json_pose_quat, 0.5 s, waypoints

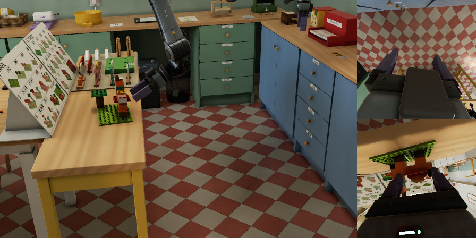R -224 -574 845, -81 -33 -49, 35 -93 6, 76. L 495 171 946, 0 0 -100, 0 -100 0, 94. Base. Camera 155 -2036 1389, -13 91 -40, 99 13 -4
{"right": {"position": [-0.224, -0.574, 0.845], "rotation": [0.115, 0.852, 0.140, -0.492], "gripper": 0.076}, "left": {"position": [0.495, 0.171, 0.946], "rotation": [0.000, -1.000, 0.000, 0.000], "gripper": 0.094}, "base": [0.000, 0.000, 0.000]}

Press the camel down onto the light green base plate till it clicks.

{"right": {"position": [-0.204, -0.565, 0.867], "rotation": [0.115, 0.851, 0.139, -0.493]}, "left": {"position": [0.496, 0.170, 0.946]}}
